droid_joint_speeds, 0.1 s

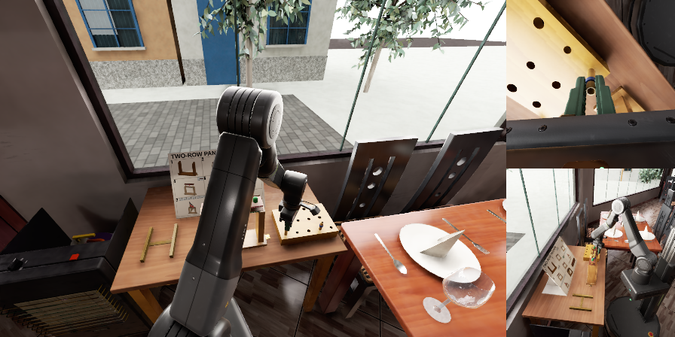R joints 55 45 92 0 43 -85, 281 -433 104, 0 0 -100, -49 87 0, 12. Torso joints 428. Base. Camera -94 -47 766, 70 -41 -59, -51 -86 0

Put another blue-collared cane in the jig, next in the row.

[-0.01, -0.16, -0.03, 0.00, 0.20, 0.01, 0.93, -0.001, 0.000, 0.000, 0.00]
